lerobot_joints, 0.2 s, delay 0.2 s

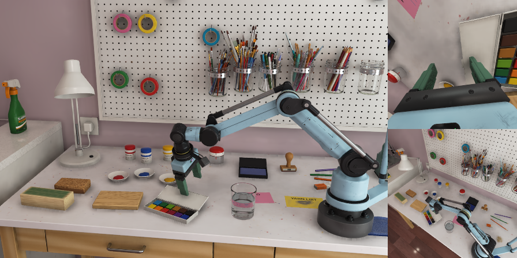R joints -40 51 117 -19 96 18, 419 267 853, 12 -32 -94, -34 88 -34, 79. Camera -556 1013 1455, 75 -58 -31, -61 -79 0
{"j1.pos": -40.4, "j2.pos": 50.7, "j3.pos": 117.0, "j4.pos": -18.7, "j5.pos": 96.4, "j6.pos": 18.4, "grip.pos": 84}

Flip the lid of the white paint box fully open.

{"j1.pos": -40.2, "j2.pos": 51.7, "j3.pos": 118.8, "j4.pos": -18.8, "j5.pos": 96.4, "j6.pos": 18.2, "grip.pos": 84}
